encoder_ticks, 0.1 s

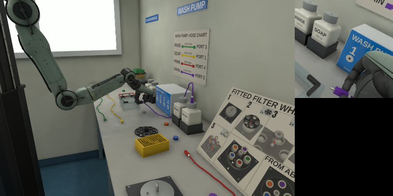R joints -30 11 100 14 -71 1, 539 360 52, -9 23 -97, 83 55 6, 2, tips 22 40 128, 24 68 130, 8 54 76, -13 51 68. Torso joints 753. Base. Camera 642 -867 458, -6 96 -29, 100 6 -1
1707,2175,3183,2211,1240,2059,2,22,40,128,24,68,130,8,54,76,-13,51,68,753,0,0,2048

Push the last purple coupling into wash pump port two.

1693,2177,3241,2156,1186,2217,0,23,47,125,26,61,126,8,54,75,-14,51,68,753,0,0,2048
